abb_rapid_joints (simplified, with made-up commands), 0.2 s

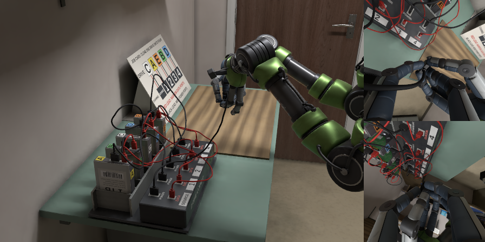R joints 19 -5 120 67 -73 159, 495 -149 236, 16 74 -66, -86 -21 -46, 12, tips 0 -16 146, 12 8 146, -12 18 148. L joints -36 9 117 22 -66 155, 487 -139 238, 25 -30 -92, 42 -82 39, 15, tips 0 7 143, 12 -9 143, -12 -41 147. Torso joints 722. Base. Camera 329 954 690, 24 -87 -43, -97 -25 -2
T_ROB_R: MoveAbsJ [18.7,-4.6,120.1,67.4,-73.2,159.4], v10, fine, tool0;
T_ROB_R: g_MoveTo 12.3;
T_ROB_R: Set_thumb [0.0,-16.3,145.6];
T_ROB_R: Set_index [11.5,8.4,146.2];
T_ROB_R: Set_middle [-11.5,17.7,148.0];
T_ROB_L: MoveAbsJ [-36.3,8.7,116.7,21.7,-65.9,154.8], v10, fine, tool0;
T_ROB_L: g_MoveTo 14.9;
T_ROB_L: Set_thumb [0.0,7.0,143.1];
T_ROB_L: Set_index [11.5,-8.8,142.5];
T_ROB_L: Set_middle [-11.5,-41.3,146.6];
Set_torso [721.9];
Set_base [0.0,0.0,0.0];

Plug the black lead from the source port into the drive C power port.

T_ROB_R: MoveAbsJ [18.8,-4.5,120.1,67.4,-73.3,159.4], v10, fine, tool0;
T_ROB_R: g_MoveTo 0.0;
T_ROB_R: Set_thumb [0.0,-11.8,144.3];
T_ROB_R: Set_index [11.5,7.1,145.4];
T_ROB_R: Set_middle [-11.5,9.2,145.4];
T_ROB_L: MoveAbsJ [-36.2,8.7,116.8,21.7,-66.0,154.8], v10, fine, tool0;
T_ROB_L: g_MoveTo 0.0;
T_ROB_L: Set_thumb [0.0,-20.9,128.0];
T_ROB_L: Set_index [11.5,15.6,127.6];
T_ROB_L: Set_middle [-11.5,-42.1,146.4];
Set_base [0.0,0.1,0.0];
